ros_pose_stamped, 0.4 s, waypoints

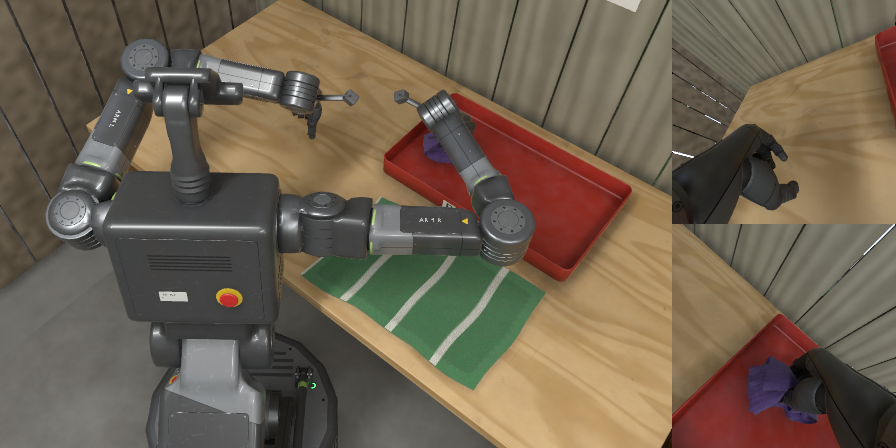R 428 -502 852, 0 1 -100, 82 -57 0, 0, tips 8 45 124, 16 69 125, 6 47 63, -10 43 56, -22 42 51. L 428 -193 908, 0 0 -100, -100 2 0, 18, tips 15 -23 125, 16 -70 125, 6 -44 75, -10 -40 66, -21 -39 60. Base. Camera -640 -263 1968, 60 1 -80, 2 -100 0
right_pose: {position: {x: 0.4283, y: -0.5025, z: 0.8516}, orientation: {x: -0.887, y: -0.462, z: -0.001, w: 0.003}}
right_gripper: {position: 0.0000}
right_thumb: {thumb_x: 0.0082, thumb_y: 0.0447, thumb_z: 0.1244}
right_index: {index_x: 0.0162, index_y: 0.0688, index_z: 0.1250}
right_middle: {middle_x: 0.0060, middle_y: 0.0472, middle_z: 0.0634}
right_ring: {ring_x: -0.0102, ring_y: 0.0430, ring_z: 0.0561}
right_little: {little_x: -0.0217, little_y: 0.0416, little_z: 0.0513}
left_pose: {position: {x: 0.4279, y: -0.1925, z: 0.9078}, orientation: {x: -0.699, y: 0.715, z: 0.002, w: 0.001}}
left_gripper: {position: 0.0184}
left_thumb: {thumb_x: 0.0150, thumb_y: -0.0232, thumb_z: 0.1246}
left_index: {index_x: 0.0155, index_y: -0.0696, index_z: 0.1249}
left_middle: {middle_x: 0.0060, middle_y: -0.0438, middle_z: 0.0746}
left_ring: {ring_x: -0.0099, ring_y: -0.0401, ring_z: 0.0659}
left_little: {little_x: -0.0214, little_y: -0.0391, little_z: 0.0597}
base: {forward: 0.0000, left: 0.0000, turn_left: 0.000}

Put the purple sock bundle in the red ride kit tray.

right_pose: {position: {x: 0.4283, y: -0.5025, z: 0.8296}, orientation: {x: -0.885, y: -0.465, z: -0.002, w: 0.002}}
right_thumb: {thumb_x: 0.0181, thumb_y: 0.0766, thumb_z: 0.1101}
right_index: {index_x: 0.0191, index_y: 0.0445, index_z: 0.1168}
right_middle: {middle_x: 0.0062, middle_y: 0.0458, middle_z: 0.0637}
right_ring: {ring_x: -0.0098, ring_y: 0.0417, ring_z: 0.0563}
right_little: {little_x: -0.0212, little_y: 0.0416, little_z: 0.0513}
left_pose: {position: {x: 0.4280, y: -0.1932, z: 0.9078}, orientation: {x: -0.699, y: 0.715, z: 0.000, w: 0.000}}
left_gripper: {position: 0.0174}
left_thumb: {thumb_x: 0.0153, thumb_y: -0.0236, thumb_z: 0.1249}
left_index: {index_x: 0.0152, index_y: -0.0693, index_z: 0.1249}
left_middle: {middle_x: 0.0065, middle_y: -0.0435, middle_z: 0.0748}
left_ring: {ring_x: -0.0098, ring_y: -0.0402, ring_z: 0.0659}
left_little: {little_x: -0.0210, little_y: -0.0392, little_z: 0.0603}
base: {forward: -0.0001, left: 0.0003, turn_left: 0.000}
